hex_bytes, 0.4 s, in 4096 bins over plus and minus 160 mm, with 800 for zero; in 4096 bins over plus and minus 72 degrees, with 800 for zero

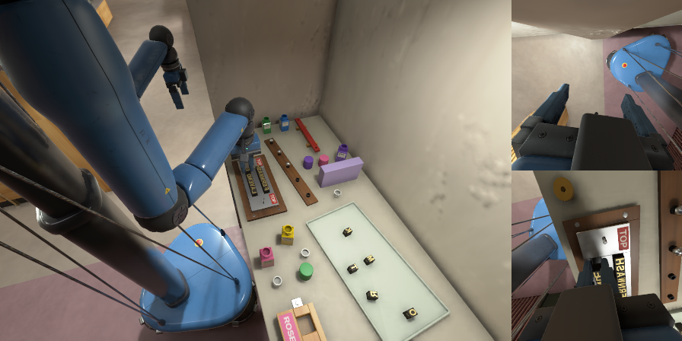R -63 580 526, 0 100 0, 97 0 25, 17. L -325 486 829, 1 100 1, 1 1 -100, 94. Base. Camera 629, -4 75 66, 100 6 0

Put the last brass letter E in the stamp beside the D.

7E17FC860800800800FFF800800800800800800000800800800
